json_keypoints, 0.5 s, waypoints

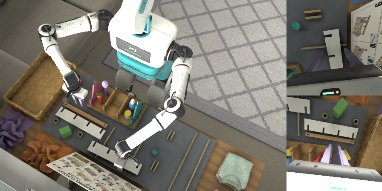R 460 -160 128, 0 0 -100, 3 -100 0, 24. L 606 214 40, 0 0 -100, 100 6 0, 85. Base. Camera 904 443 1583, -40 -20 -89, -49 87 3
{"right": {"points": [459.5, -159.7, 247.5, 459.3, -137.7, 127.5, 460.7, -182.1, 127.6]}, "left": {"points": [606.0, 214.8, 160.5, 658.1, 217.4, 40.3, 553.0, 211.3, 40.7]}, "base": [0.0, 0.0, 0.000]}

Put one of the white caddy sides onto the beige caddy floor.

{"left": {"points": [605.9, 214.8, 148.3, 658.2, 217.5, 28.2, 553.1, 211.4, 28.4]}, "base": [-0.1, 0.0, 0.000]}
